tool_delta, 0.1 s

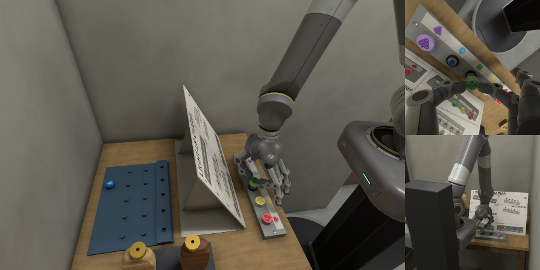R 196 567 457, -1 99 -12, 77 -7 -64, 22, tips 0 -25 158, 30 94 176, 0 21 160, -30 95 176. Base. Camera 1451, 3 64 77, 100 -4 0

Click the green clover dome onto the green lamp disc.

R502499512499499498486t500508497i500500500m500488494r500500500 B500500500
